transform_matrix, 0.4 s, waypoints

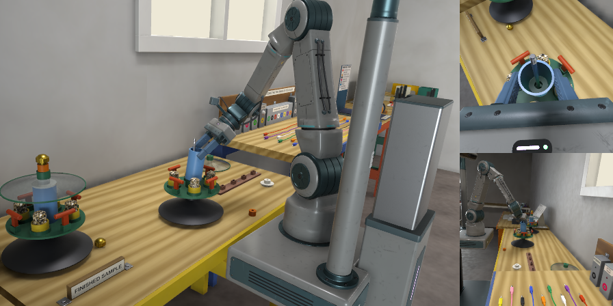R 459 2 209, 34 66 -67, 89 -46 0, 52. Base. Camera -296 884 570, 56 -78 -29, -80 -60 7
matrix: 0.312 0.888 0.339 0.459 0.599 -0.461 0.655 0.002 0.738 -0.002 -0.675 0.209; gripper: 0.052
base: 0.000 0.000 0.000

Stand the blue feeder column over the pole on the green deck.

matrix: 0.323 0.887 0.330 0.462 0.620 -0.462 0.634 0.009 0.715 0.000 -0.700 0.203; gripper: 0.045
